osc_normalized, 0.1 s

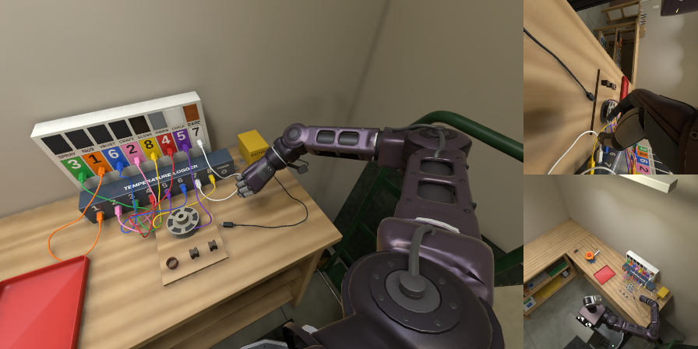R 458 -245 89, 60 31 -74, -46 89 0, 12, tips 12 22 104, 12 57 105, 6 37 62, -9 34 56, -18 33 50. Base. Head -37 46. Camera 115 -52 551, 56 -42 -72, -60 -80 0

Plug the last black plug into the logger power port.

[-0.041, 0.096, -0.063, -0.004, 0.004, 0.151, 0.69, 0.000, 0.000, 0.000, 0.000, 0.000, 0.000, 0.000, 0.000, 0.000, 0.000, 0.000, 0.000, 0.000, 0.000, 0.000, 0.000, 0.000, 0.000, 0.000, 0.000]
